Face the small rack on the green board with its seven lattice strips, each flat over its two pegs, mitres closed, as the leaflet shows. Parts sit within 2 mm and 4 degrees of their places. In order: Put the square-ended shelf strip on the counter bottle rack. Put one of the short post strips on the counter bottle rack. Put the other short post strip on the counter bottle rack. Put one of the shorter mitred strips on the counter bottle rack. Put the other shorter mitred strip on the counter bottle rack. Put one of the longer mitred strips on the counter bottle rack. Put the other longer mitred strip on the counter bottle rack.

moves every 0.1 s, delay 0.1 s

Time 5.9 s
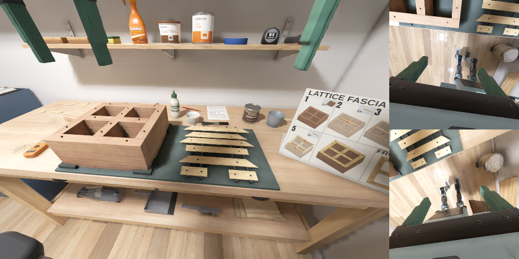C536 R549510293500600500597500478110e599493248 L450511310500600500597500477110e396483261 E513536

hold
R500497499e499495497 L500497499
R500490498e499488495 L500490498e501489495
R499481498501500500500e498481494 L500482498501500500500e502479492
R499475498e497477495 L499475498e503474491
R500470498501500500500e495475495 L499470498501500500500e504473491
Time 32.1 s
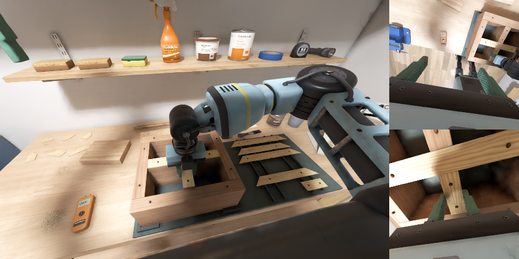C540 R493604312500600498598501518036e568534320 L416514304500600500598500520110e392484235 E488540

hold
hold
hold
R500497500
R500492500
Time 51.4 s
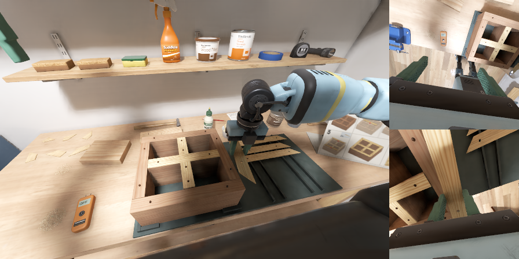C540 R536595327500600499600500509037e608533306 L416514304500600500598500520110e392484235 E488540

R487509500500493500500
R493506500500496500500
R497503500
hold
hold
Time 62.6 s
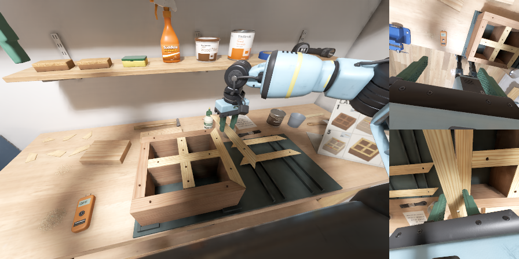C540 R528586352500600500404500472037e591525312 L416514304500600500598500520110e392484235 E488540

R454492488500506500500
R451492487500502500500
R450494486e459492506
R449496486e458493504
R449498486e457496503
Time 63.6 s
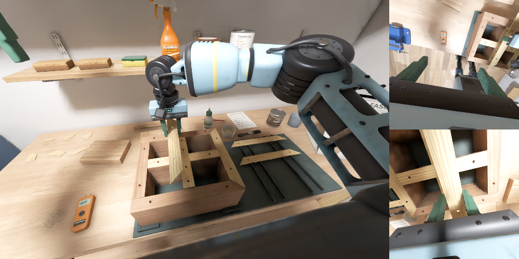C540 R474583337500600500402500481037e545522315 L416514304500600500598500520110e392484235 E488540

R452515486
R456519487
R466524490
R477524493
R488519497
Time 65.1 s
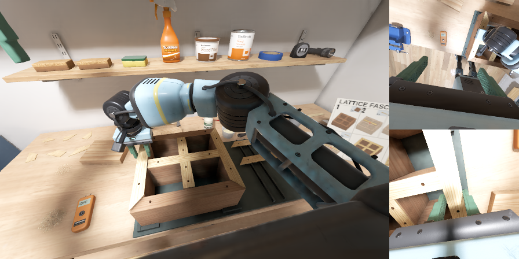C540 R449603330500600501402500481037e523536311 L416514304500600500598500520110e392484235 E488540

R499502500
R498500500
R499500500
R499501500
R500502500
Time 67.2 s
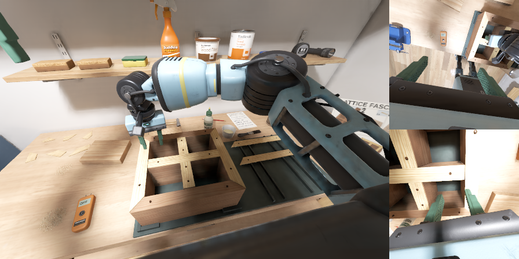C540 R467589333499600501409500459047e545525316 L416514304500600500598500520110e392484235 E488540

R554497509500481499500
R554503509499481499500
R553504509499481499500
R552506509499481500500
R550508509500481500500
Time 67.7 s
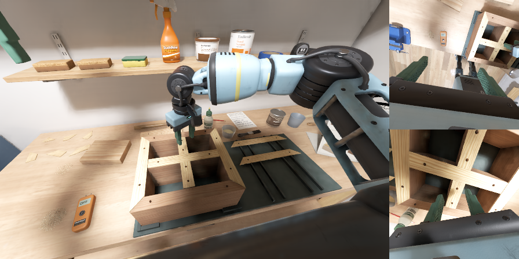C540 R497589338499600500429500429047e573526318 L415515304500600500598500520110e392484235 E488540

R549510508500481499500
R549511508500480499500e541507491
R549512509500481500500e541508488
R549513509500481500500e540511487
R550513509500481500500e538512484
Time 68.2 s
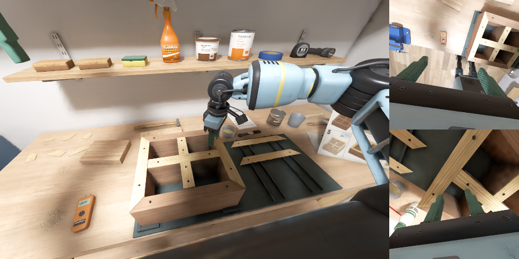C540 R521594342500600500456500410047e592530313 L416515304500600500598500520110e392485235 E488540

R550517508500481499500e536514483
R550516509500481500500e534512481
R551520509500481500500
R551520510500482500500
R550521509500482499500
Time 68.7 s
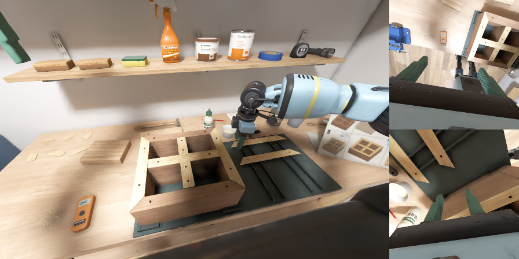C540 R552604348499600500494500400047e615539302 L416515304500600500598500520110e392484235 E488540

R549523509500483499500
R548524509500485500500
R546527509501490500500e516510484
R542531508501495500500e512509488
R532532506
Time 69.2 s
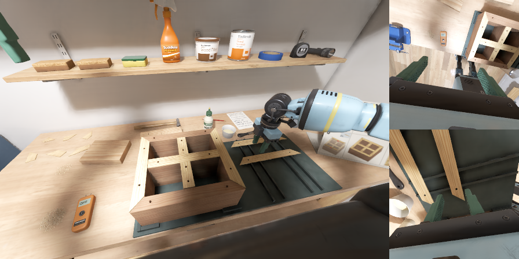C540 R578618353500600500519500402047e625546293 L416514304500600500598500520110e392484235 E488540

R522531504
R512522503
R504515500
R500507500
hold
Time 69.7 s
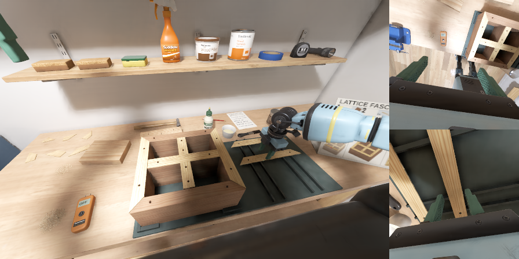C540 R586630354500600500520500402047e626549292 L416514304500600500598500520110e392484235 E488540

hold
hold
R500503500
R500506500500499500500
R500510500
R500512500
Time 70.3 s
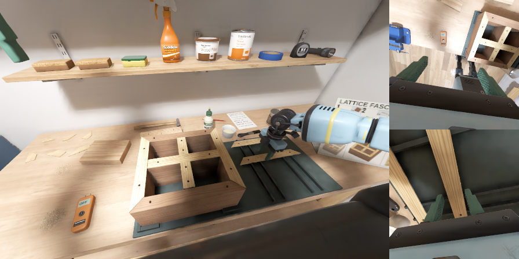C540 R586632354500600500521500402047e625550293 L416514304500600500598500520110e392484235 E488540

R500511500
R500508500
hold
hold
R500500500500500500460
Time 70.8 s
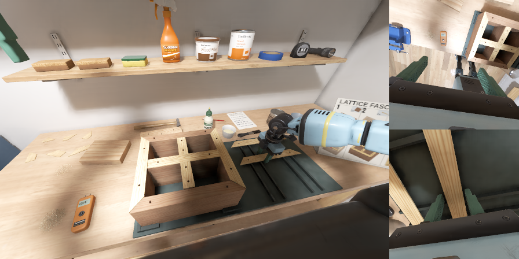C540 R586636354500600500521500402047e624551293 L416514304500600500598500520110e392484235 E488540

R500500500500500500460
R500500500500500500460
hold
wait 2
R500495500
R499489500
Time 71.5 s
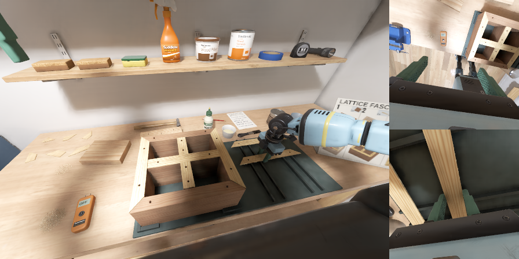C540 R586636354500600500521500402037e625551293 L416514304500600500598500520110e392484235 E488540

R498478499
R497469497
R491460493
R485456488e504484494
R480455484
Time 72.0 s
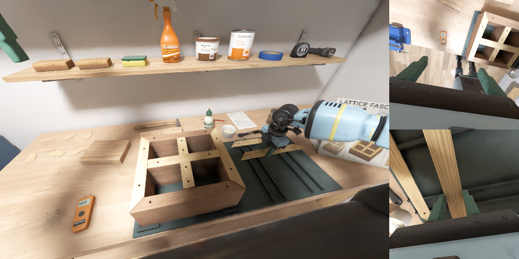C540 R583620352500600501521501402037e627546290 L416514304500600500598500520110e392484235 E488540

R475457480499500500500
R471462477
R468465476
R465469475499500500500
R462473473e489485510
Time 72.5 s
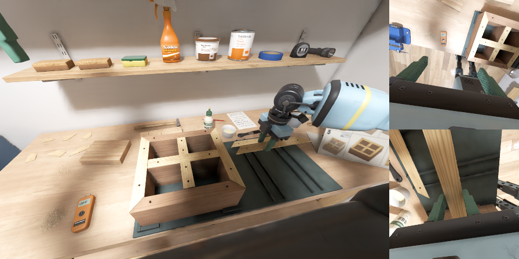C540 R568598340500600501520501402037e626539290 L416514304500600500598500520110e392484235 E488540

R460478472e486484512
R458482472499500500500e482486516
R456486473e478485519
R455491473e474485521
R454492474e470485521
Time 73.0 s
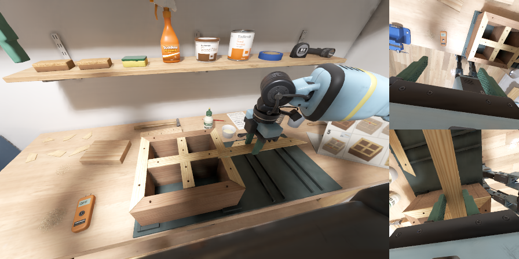C540 R545588325500600500520500402037e616531299 L416514304500600500598500520110e392484235 E488540

R454493474500501500500e466484521
R454496473e462485521
R454498474e459488521
R454499475e456488519
R454500475e453488516
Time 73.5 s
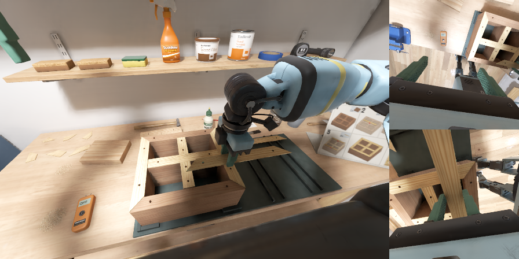C540 R520586311500600500520500402037e594523311 L416514304500600500598500520110e392485235 E488540

R454501474e450489513
R454505474e448493511
R455510475e448498509
R458514477e449501506
R467520482e459505504
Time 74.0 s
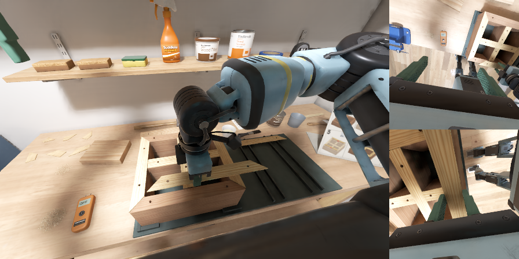C540 R497588299500600500520500402037e571520316 L416514304500600500598500520110e392484235 E488540

R478524487
R489518494
R497514498
hold
R500502500
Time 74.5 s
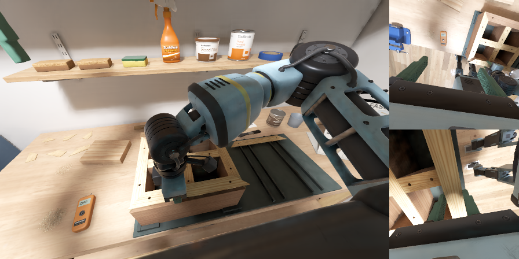C540 R486598293499600500520500402037e557524317 L416515304500600500598500520110e392484235 E488540

hold
hold
R498507501
R497512502499501500500
R498512501
R499509501500500500500
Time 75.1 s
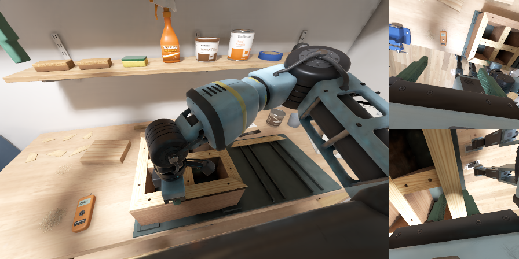C540 R485602293499600499519499402037e556526318 L416515304500600500598500520110e392484235 E488540

R500507500
R500505499
R500503498
R500502499
hold
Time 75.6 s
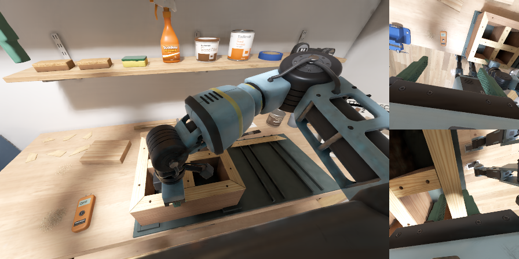C540 R485604293499600500520500402037e555528318 L416514304500600500598500520110e392484235 E488540

R500501502
hold
hold
hold
R500502501500500500510
hold
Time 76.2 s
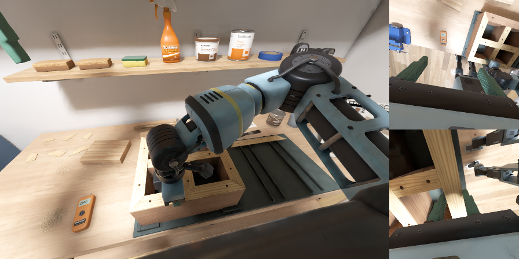C540 R485604293499600499519500402037e555528319 L416515304500600500598500520110e392484235 E488540

hold
hold
R500496500
R500492500
R502484502
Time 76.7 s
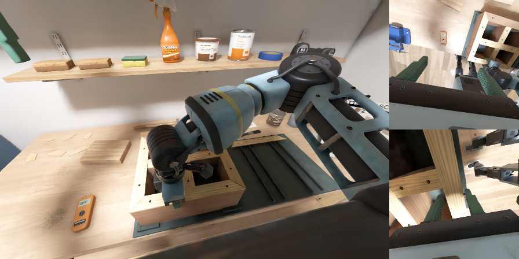C540 R485604293499600499519499402047e555528318 L416514304500600500598500520110e392484235 E488540

R506476506
R514472514
R525475525
R534483532e543495496
R538492536e545500495
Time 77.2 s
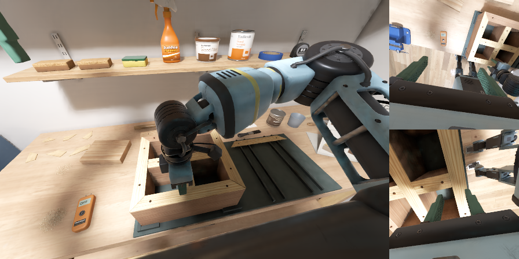C540 R493591302499600499519500402047e571522317 L416515304500600500598500520110e392485235 E488540

R538499537e543506494
R538502538
R539505537
R539509536
R538510536
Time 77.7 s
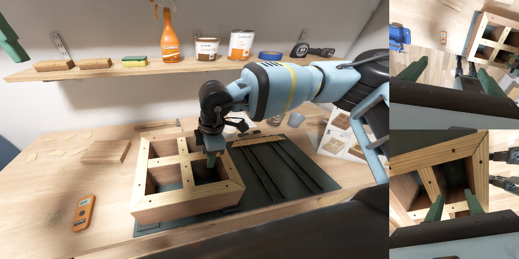C540 R515592322500600499519499402047e593528313 L416515304500600500598500520110e392485235 E488540

R538511536501500500500
R539512536e525509490
R539512536
R538512536
R538513536
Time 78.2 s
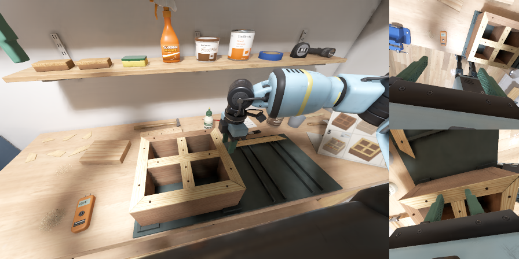C540 R536598341500600499519499402047e606534307 L416514304500600500598500520110e392484235 E488540

R538515535
R538517535
R538517535501500500500e506508497
R538518535
R538519534
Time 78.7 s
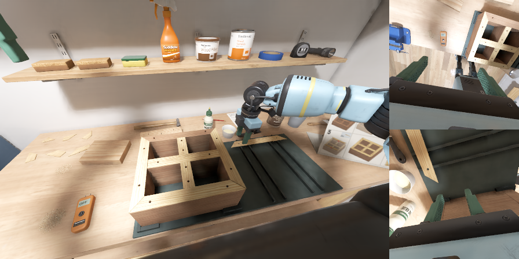C540 R557607360500600499519499402047e610540306 L416514304500600500598500520110e392484235 E488540

R537521534
R535523533501499499500
R533526531
R529529526501500500500
R521529520
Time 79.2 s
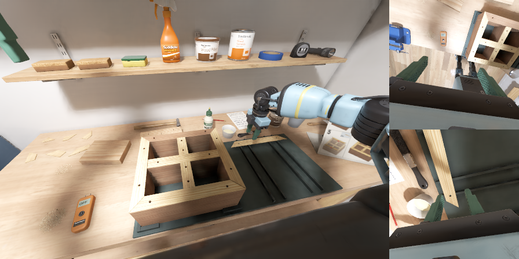C540 R577620377500600499520499402047e606549309 L416514304500600500598500520110e392484235 E488540

R512525513
R505517506
R501510502
hold
hold
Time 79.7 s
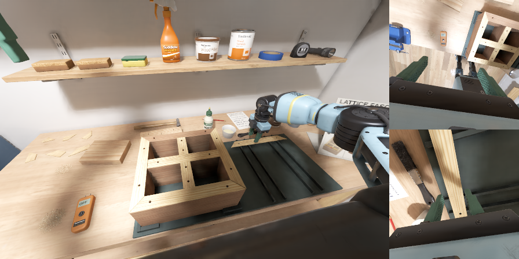C540 R582630381500600499520500402047e603553311 L416514304500600500598500520110e392484235 E488540

hold
R500503500
R499507499
R499512499
R499514499500501500500
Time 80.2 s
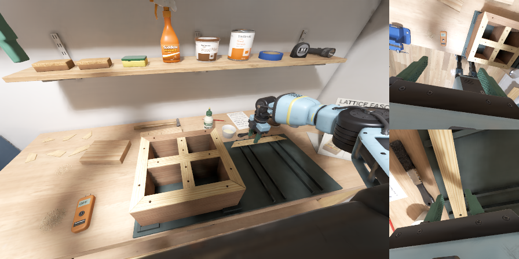C540 R582632381500600500520500402047e603555311 L416514304500600500598500520110e392484235 E488540

R499512500
R500508500
R500504500
hold
hold
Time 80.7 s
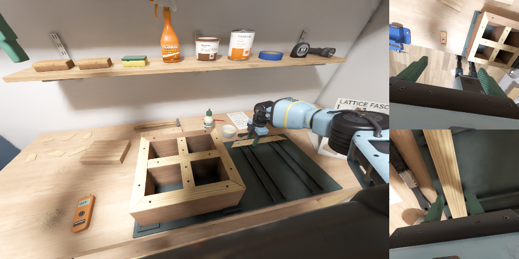C540 R582637381500600500519500402047e602557311 L416514304500600500598500520110e392484235 E488540

R500500500500500500460
R500500500500500500460
R500500500500500500460
R500500500500500500490
R500500500500500500490
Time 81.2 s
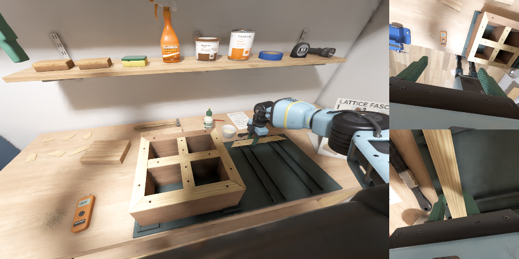C540 R582637381500600500519500402037e602557311 L416514304500600500598500520110e392484235 E488540

R500500500500500500490
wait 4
R500494500
R500489500
R500483500500504500500e503488499
R499480499500510500500
R497474497500515500500
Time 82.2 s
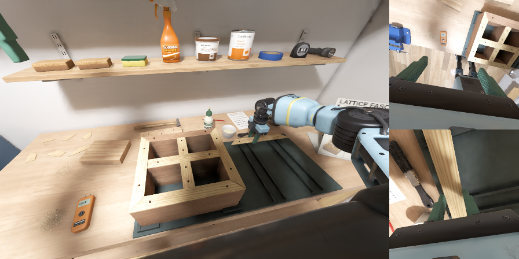C540 R582631381500600500515500401037e603554311 L416514304500600500598500520110e392484235 E488540

R495470494500518500500
R491465491500523500500
R487463488499527500500
R481462487499530500500
R478464486499532500500
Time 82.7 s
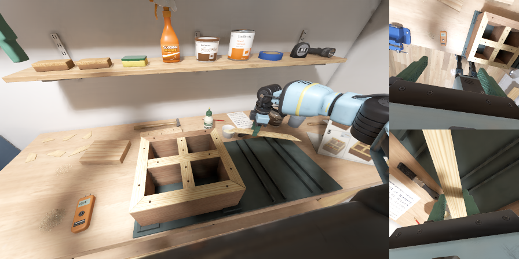C540 R575611376500600500467500406037e608543308 L416514304500600500598500520110e392484235 E488540

R475467485500532500500
R473470485500532501500e498481498
R471472486499533501500
R469474488499533500500
R468479489499532500500
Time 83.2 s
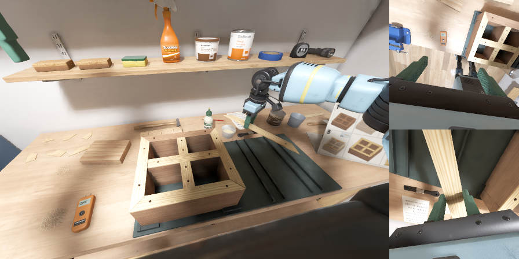C540 R560595369500600500419500442037e606534308 L416514304500600500598500520110e392484235 E488540

R466480490500532500500
R465481491500533500500
R464483491500533500500
R463485493499533500500e477485507
R462488495499532500500
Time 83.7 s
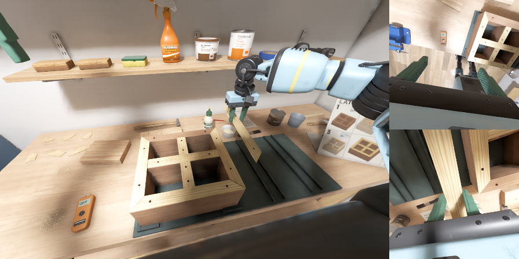C540 R543586364500600500400500493037e599528310 L416514304500600500598500520110e392484235 E488540

R461490497500532500500
R460492497500533500500
R459495498500533501500
R458499500501532500500
R456503501500532500500
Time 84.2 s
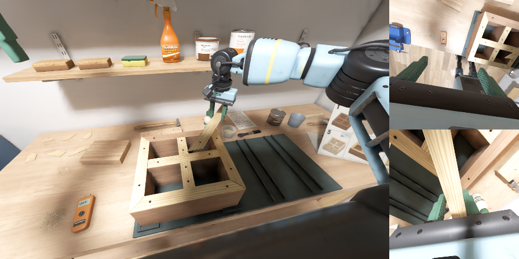C540 R519582363500600500417500556037e579522315 L416514304500600500598500520110e392484235 E488540

R456507502500532500500
R459512504500531500500
R462517505501529501500
R469520504501525501500
R477522503500521500500
